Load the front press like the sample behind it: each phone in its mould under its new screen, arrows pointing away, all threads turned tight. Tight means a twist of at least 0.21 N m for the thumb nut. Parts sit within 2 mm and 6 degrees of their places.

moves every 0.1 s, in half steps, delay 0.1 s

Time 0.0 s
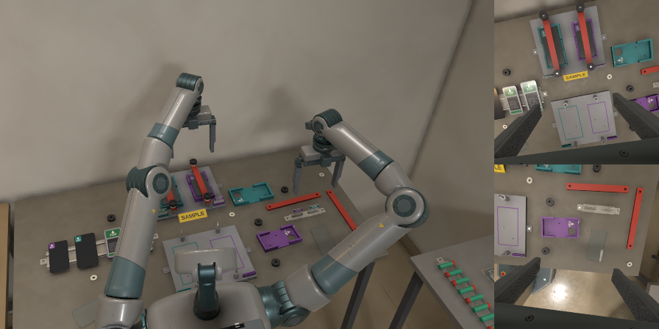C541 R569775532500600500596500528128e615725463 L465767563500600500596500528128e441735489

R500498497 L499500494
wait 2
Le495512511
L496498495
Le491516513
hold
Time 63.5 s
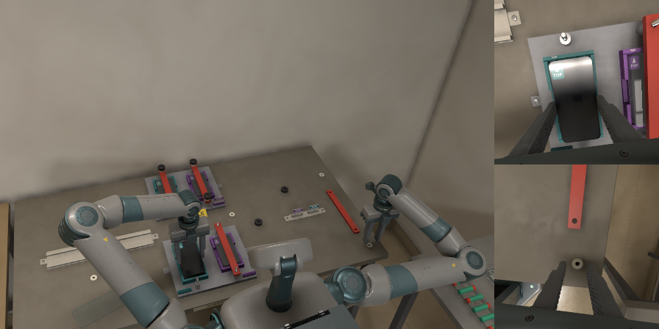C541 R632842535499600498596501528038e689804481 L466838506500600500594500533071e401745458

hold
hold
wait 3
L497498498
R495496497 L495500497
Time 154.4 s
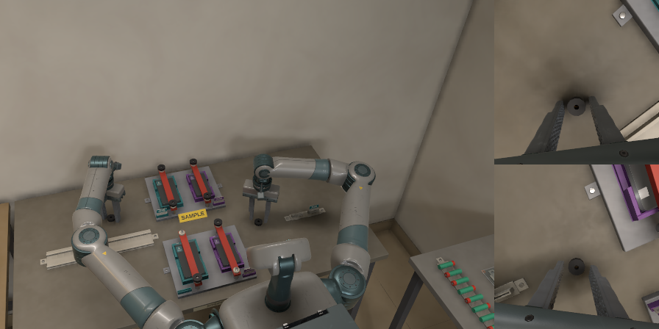C541 R527843559500600500403500524046e611782555 L386849559500600500597500476045e397786474

R501528498
R501518498
hold
hold
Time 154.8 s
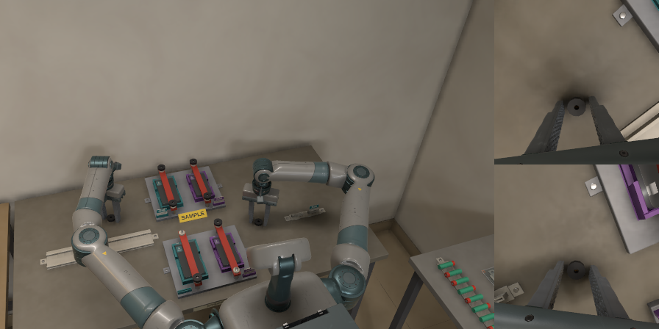C541 R527848559500600500403500524046e612785555 L386849559500600500597500476045e397786474

hold
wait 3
L501496496
hold
hold
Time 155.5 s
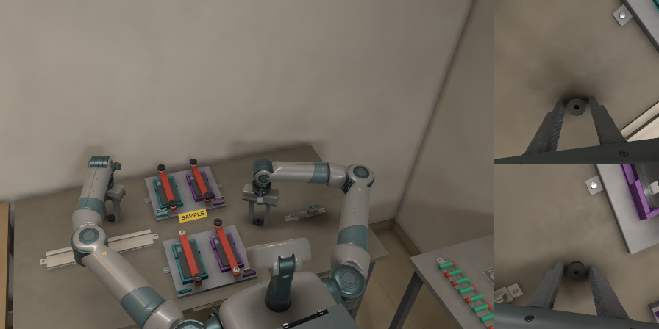C541 R527848559500600500403500524046e612786555 L386849559500600500597500476045e397786474

hold
R501498498500500500460 L501498498502500501460
R501498498500500500460 L501498498502500501460
R501498498500500500465 L500498497500500500470
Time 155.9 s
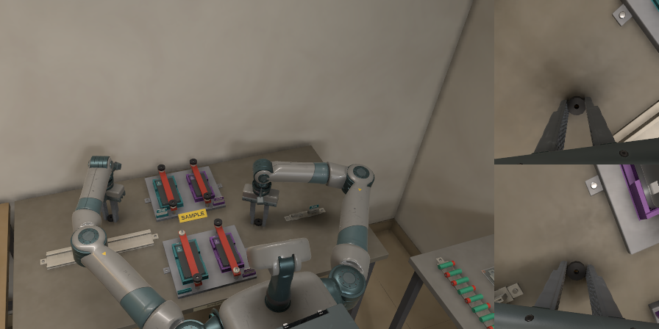C541 R527848559500600500403500524030e612786555 L386848558500600500597500476029e396786474

hold
R500496497 L501496498500498500500
R499488494502490501500 L505488496500490500500
R498476486502476501500 L513476495500478500500
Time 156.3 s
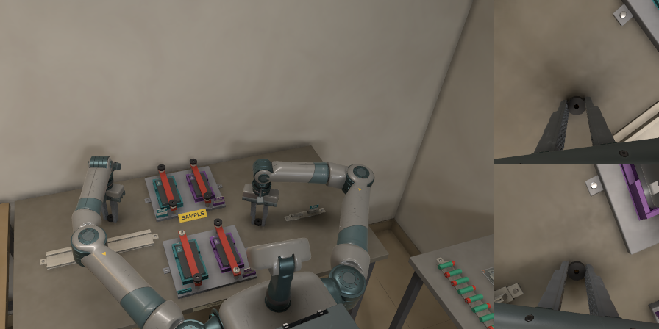C541 R527848559500600500403500524030e612786555 L386848558500600500597500477029e396786474

R489464463500452500500 L535466485500456500500
R482456436500430500500e474478502 L559460475500436500500e488474482
R471452406500410500500e461470504 L586456465500422500500
R466450385500400500500 L603454458500412500500
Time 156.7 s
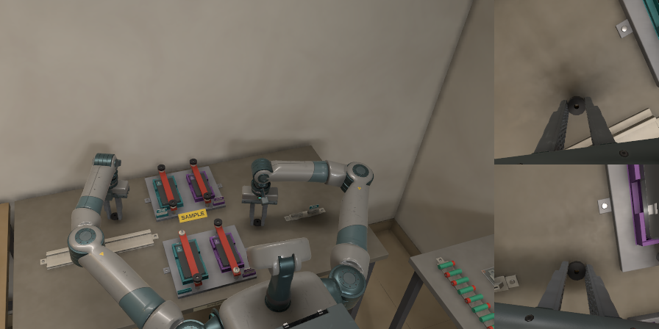C541 R525843553500600500400500495030e610783555 L392843556499600500600501503029e395784472

R462450373498396499500 L615456454501410498500
R460452369498398499500 L620456455500410497500
R460454369498398499500 L623458454500412497500e501468491
R460458366497400500500 L623460454500412497500e508464499
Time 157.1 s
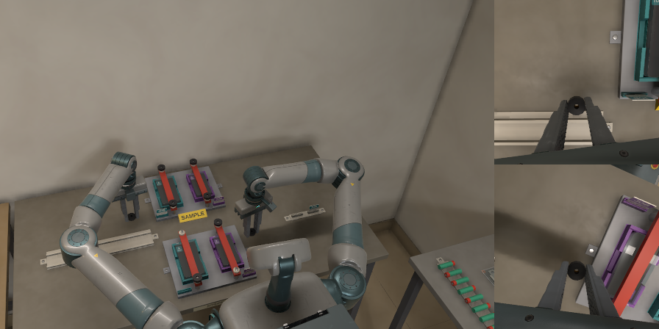C541 R518835533500600501420501440030e601778556 L410836550499600501586500551029e392778467

R461460365497398500500 L624462453498414499500
R461462365497396500500e391472494 L624464453500412497500
R460464366498392499500 L625464454500412497500
R462468373498392499500 L625466454500410497500
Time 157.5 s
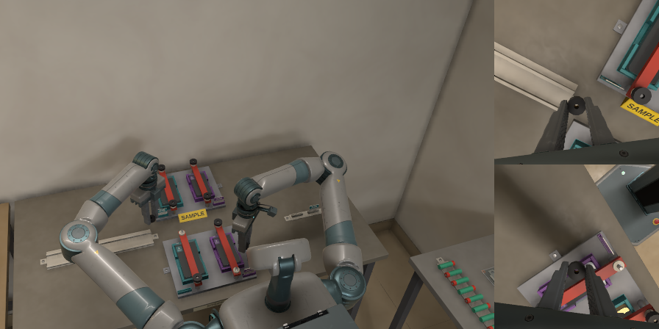C541 R512828511500600500467500406030e584773556 L430830542499600500551500586029e393772466

R469482398498402499500 L623470454498404499500
R480496427499418502500 L619476456498402499500e535456520
R490514459497446500500 L596486465500410500500e530464516
R497522480 L569500475500426500500e522474511
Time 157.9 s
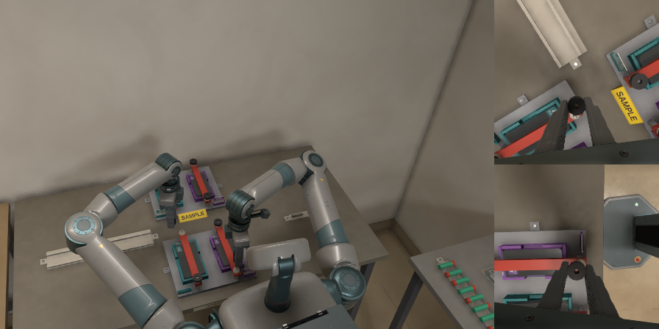C541 R507826495500600500521500402030e566771554 L450826535499600500499500600029e398765468

R500520493 L538514485501452498500
L517522493500474497500
hold
L504508498
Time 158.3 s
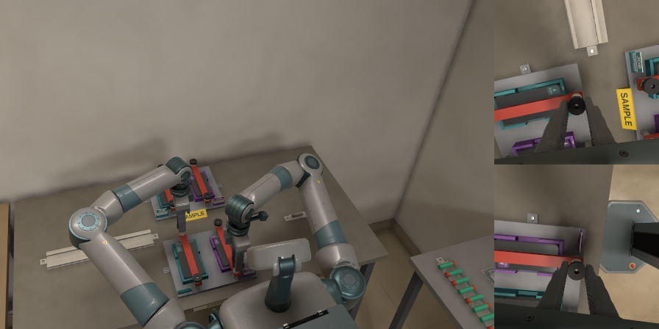C541 R506829493500600499528499404030e563774554 L456828533500600500473500596029e400762469

hold
hold
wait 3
R501500498502500501500 L501500498
R498504499 L501504498
